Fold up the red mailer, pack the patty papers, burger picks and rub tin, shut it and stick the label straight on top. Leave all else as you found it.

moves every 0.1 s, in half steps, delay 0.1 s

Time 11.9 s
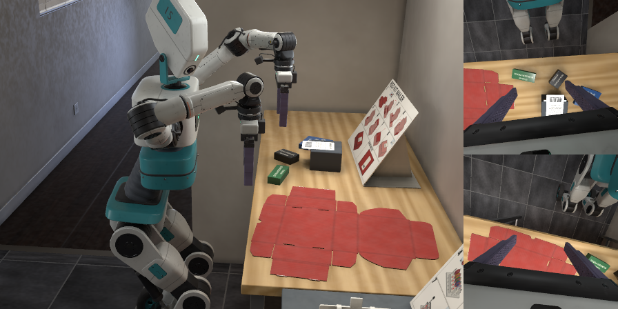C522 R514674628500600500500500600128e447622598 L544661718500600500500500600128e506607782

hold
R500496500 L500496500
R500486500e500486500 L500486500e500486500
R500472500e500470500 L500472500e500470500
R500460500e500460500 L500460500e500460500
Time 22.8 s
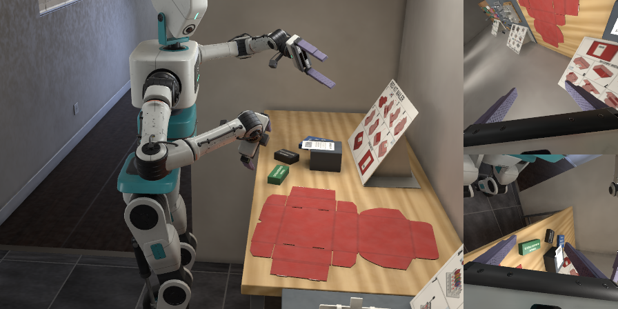C522 R524675685516559579538423550128e450648593 L581626717558535427513585551128e511625832

L467620575506472573500e488524513
L459608574511474565500e488524513
L451598572514478559500e491518510
L446582568514480553500e489516512
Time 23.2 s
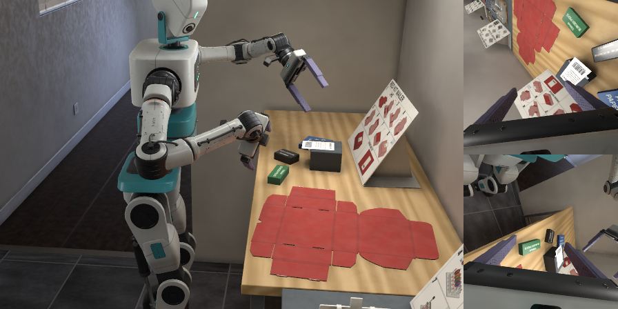C522 R524675685516559579539423550128e450648593 L572652733544567441457574552128e507631836

L443572565515482549500e489514512
L442560558515484543500e492516506
L443550554514488538500e492514506
L447540549514490535500e494512503
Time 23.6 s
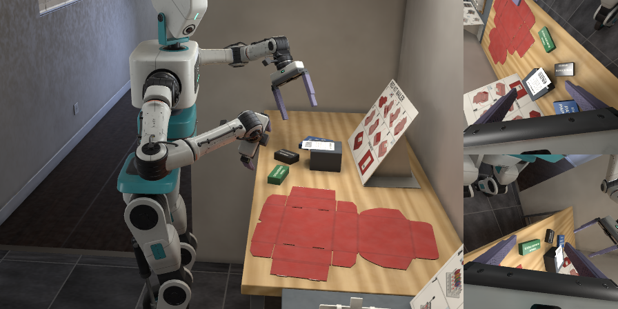C522 R524675685516559579538423551128e450648593 L559667747524585453428548550128e505634838

L452532543513490531500e496512502
L456524536511492526500
L462518530509494522500
L470514524506496517500
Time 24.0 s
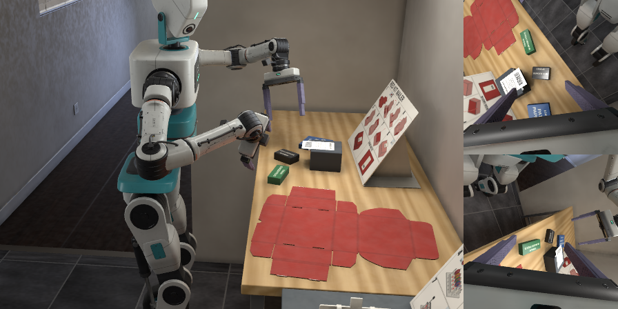C522 R524675685516559579538423550128e450648593 L549673756507592462416526548128e503636840

L480510519505498513500e497510500
L485506513503500508500e499510499
L492504506504500504500
hold
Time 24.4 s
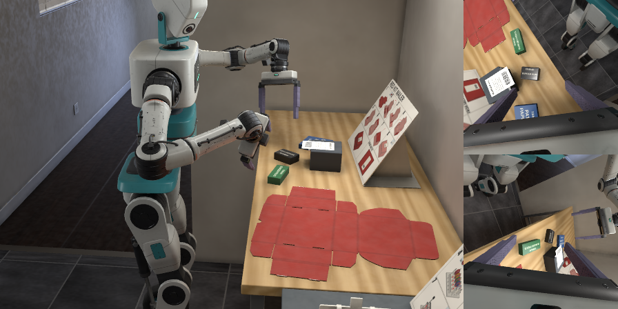C522 R524675685516559579538423550128e450648593 L544675760500594465414518547128e503637840

L500498500500500500500
hold
hold
B500500499
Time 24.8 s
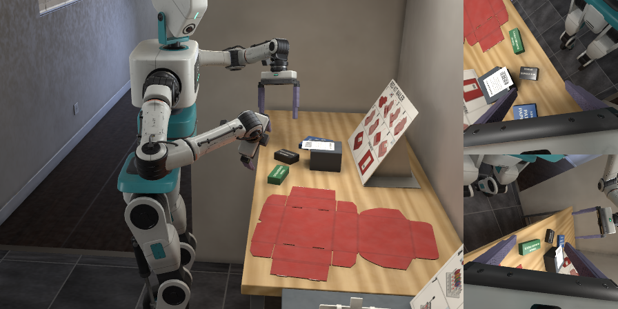C522 R524675685516559579539423550128e450648593 L544675760500594466414517547128e503637840

B498500494
B494500486
B490500478
L499500499 B487500471
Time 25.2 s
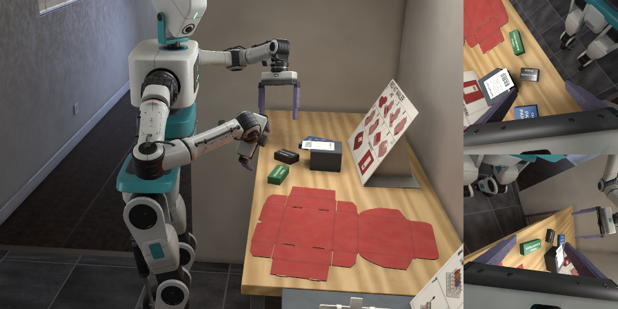C522 R521675682518559578540423549128e442648593 L544675756499594466415517550128e505637837

L500500497 B485501463
B482501456
R499500499500502500500 B479501449
B477501443
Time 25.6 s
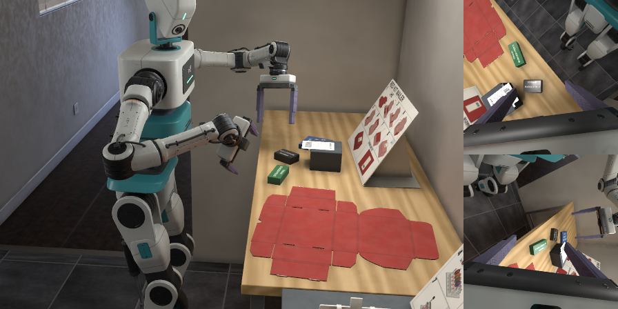C522 R508675672528559576546423544128e416648594 L539675743495594466422517560128e511637827

B475501437
B472502433
B470502429
B469502425
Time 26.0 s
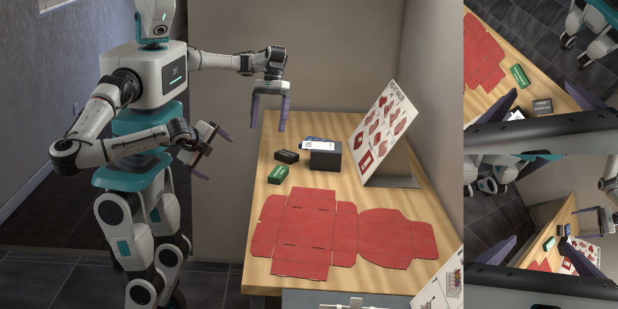C522 R484675660542559568554423534128e377648601 L529675723488594468435517574128e518637811

L499500499 B468502422
B467503420
L500500500 B467503418
B467503418
